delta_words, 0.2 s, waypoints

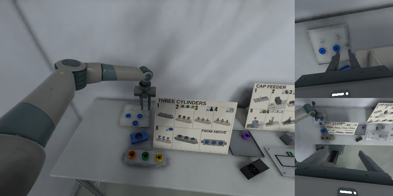R 278 -1 296, 0 100 0, 98 0 -22, 128. L -14 604 580, 0 100 -1, 100 0 -9, 35. Base. Camera 703, 0 66 75, 100 0 0

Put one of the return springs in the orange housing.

R left 1 near 1 L right 8 down 41 away 9 tipaway 1 B500500500
